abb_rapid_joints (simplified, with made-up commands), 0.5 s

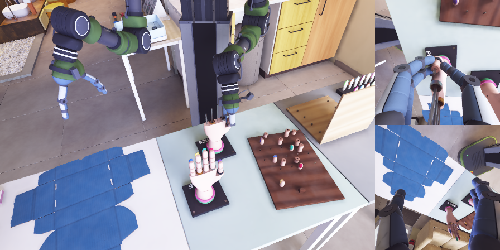R joints 3 14 115 -11 -91 -167, 565 -270 353, -1 0 -100, -94 35 0, 126, tips 0 -75 146, 12 74 147, -12 74 147. L joints -13 -18 115 -20 -70 -144, 383 180 151, -11 -2 -99, 93 35 -11, 9, tips 0 13 146, 12 -14 147, -12 -12 147. Torso joints 800. Base. Camera 1031 237 792, -67 -24 -71, -24 97 -10
T_ROB_R: MoveAbsJ [3.2,14.3,115.2,-11.1,-90.9,-167.0], v10, fine, tool0;
T_ROB_R: g_MoveTo 126.1;
T_ROB_R: Set_thumb [0.0,-74.9,145.6];
T_ROB_R: Set_index [11.5,73.6,146.7];
T_ROB_R: Set_middle [-11.5,73.6,146.7];
T_ROB_L: MoveAbsJ [-13.3,-17.6,115.2,-20.1,-70.2,-144.2], v10, fine, tool0;
T_ROB_L: g_MoveTo 9.2;
T_ROB_L: Set_thumb [0.0,13.5,145.7];
T_ROB_L: Set_index [11.5,-14.0,146.5];
T_ROB_L: Set_middle [-11.5,-11.8,146.6];
Set_torso [800.4];
Set_base [0.0,0.0,0.0];

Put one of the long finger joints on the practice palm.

T_ROB_L: MoveAbsJ [-10.7,-18.2,121.7,-18.8,-75.3,-147.8], v80, fine, tool0;
T_ROB_L: g_MoveTo 33.6;
T_ROB_L: Set_thumb [0.0,25.9,145.7];
T_ROB_L: Set_index [11.5,-25.1,146.5];
T_ROB_L: Set_middle [-11.5,-25.6,146.7];
Set_base [0.0,-0.1,0.0];
